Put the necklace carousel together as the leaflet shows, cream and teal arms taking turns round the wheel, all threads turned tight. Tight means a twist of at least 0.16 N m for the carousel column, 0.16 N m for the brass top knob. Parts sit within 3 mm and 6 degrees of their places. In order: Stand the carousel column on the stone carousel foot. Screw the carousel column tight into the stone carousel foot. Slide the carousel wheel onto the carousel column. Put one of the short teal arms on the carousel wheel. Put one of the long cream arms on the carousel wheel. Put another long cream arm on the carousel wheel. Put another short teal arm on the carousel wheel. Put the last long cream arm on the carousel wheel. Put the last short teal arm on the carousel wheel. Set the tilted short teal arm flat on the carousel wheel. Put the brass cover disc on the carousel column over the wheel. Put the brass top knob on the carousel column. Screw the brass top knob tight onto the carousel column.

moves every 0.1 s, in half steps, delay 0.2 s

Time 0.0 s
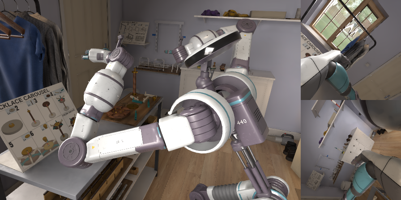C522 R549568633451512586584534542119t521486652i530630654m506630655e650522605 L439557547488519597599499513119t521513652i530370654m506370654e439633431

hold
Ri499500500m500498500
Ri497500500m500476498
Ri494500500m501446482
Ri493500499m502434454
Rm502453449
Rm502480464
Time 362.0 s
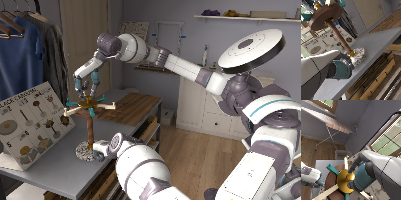C522 R438591477499600500415499447012t517535654i527579655m509555588e522564585 L457661450480597517576526440000t545404617i540364650m508450580e539606323

Rt501497499i499506500
Rt499497500i501505500
Rt494499500i507502500 Li499514504
Rt486503500i513497500 Li499513504
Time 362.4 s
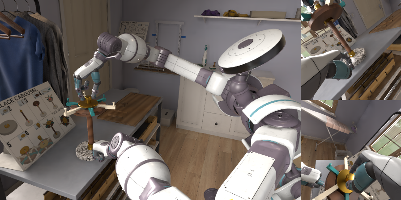C522 R439591477499600500415499447016t521533653i523584655m509555588e522564585 L457661451481597516576525440000t545404617i540364649m508450580e539606323

Rt483508500i517492500 Li499513505
Rt487510500i512491500 Li499514505
Rt496511500i504491499
Rt505512499i496489498
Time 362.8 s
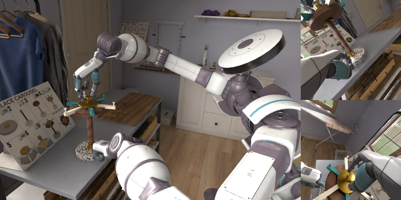C522 R439591477500600500415499447011t504536654i540580655m509555588e522564585 L457661450481597516576525440000t545404617i540364649m508450580e539606323

Rt510513499i493487497
Rt512509500i495492498
Rt512508500i495493498
Rt512507499i495494497
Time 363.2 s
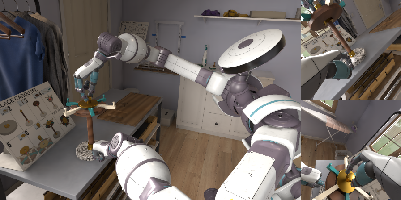C522 R439591477500600500415499447000t504544654i539571655m509555588e522564585 L457661451480597516576525440000t545404617i540364649m508450580e539606323

Rt513508498i494494497
Rt514508497i493493496
Rt514510497i492493496
Rt514511497i492492497
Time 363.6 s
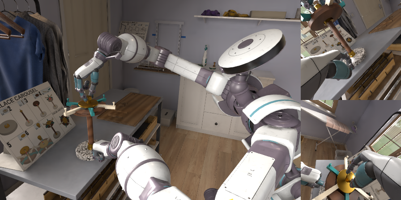C522 R439591477500600500415499447005t508539654i535575655m509555588e522564585 L457661450480597516576526440000t545404617i540364649m508450580e539606323

Rt514513497i494490497
Rt512514496i496489497
Rt505500499i497502500
Rt502497499i499504500
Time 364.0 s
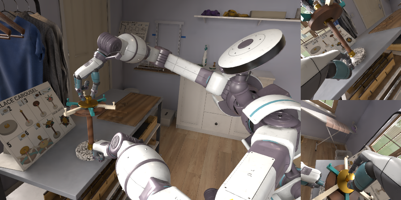C522 R439591477499600500415499447012t518535654i525580655m509555588e522564585 L457661450480597516576526440000t545404617i540364649m508450580e539606323

Rt500497499i500505500
Rt496498500i504503500
Rt489502500i511499500
Rt483507500i516494500
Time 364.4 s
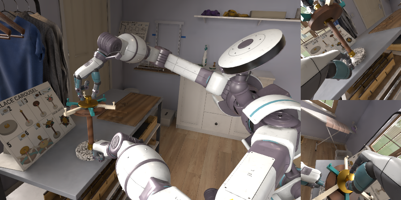C522 R439591477499600500415499447017t521532653i523585655m509555588e522564585 L457661450480597516576526440000t545404617i540364649m508450580e539606323

Rt484510500i515491500
Rt492510500i508491500
Rt502511499i499490498
Rt509513499i493488497
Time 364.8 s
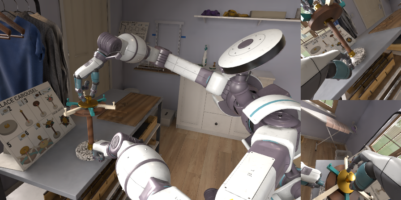C522 R439591477500600500415499447008t502538654i542578655m509555588e522564585 L457661450480597516576526440000t545404617i540364649m508450580e539606323

Rt511512499i493488497
Rt512508500i495493498 Li499513505
Rt512507499i495493497
Rt513507499i494494497
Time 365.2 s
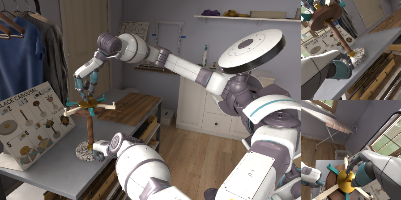C522 R439591477500600500415499447000t503544654i539572655m509555588e522564585 L457661450480597516576525440000t545404617i540364650m508450580e539606323

Rt514508498i493494497 Li499512504
Rt515509497i493493496
Rt515511497i493492497 Li499511504
Rt514512497i494491497
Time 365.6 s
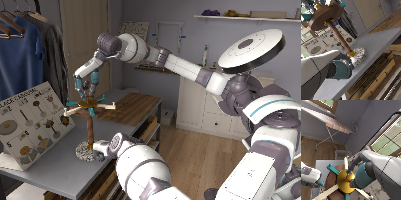C522 R439591477500600500415499447007t509538654i533576655m509555588e522564585 L457661450480597517576526440000t545404617i540364650m508450580e540606323

Ri495490497 Li499511503
Rt510514496
Rt503499499i497503500
Rt502496499i499506500 Li499513503
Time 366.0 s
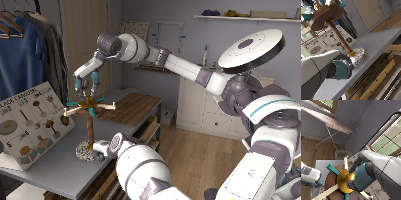C522 R438591477499600500415499447012t519535654i525580655m509555588e522564585 L457661450480597517576526440000t545404617i540364650m508450580e540606323

Rt499497500i502505500
Rt492499500i508502500 Li499513504
Rt485504500i515496500
Rt483509500i516491500 Li499514504
